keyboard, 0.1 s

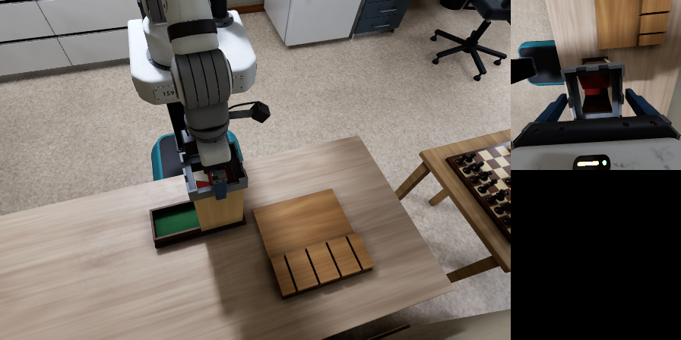R -58 494 317, 0 100 0, 30 0 -95, 110. Base. Camera 709, 4 84 54, 100 -5 0

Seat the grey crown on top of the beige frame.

> d2 r13 s1
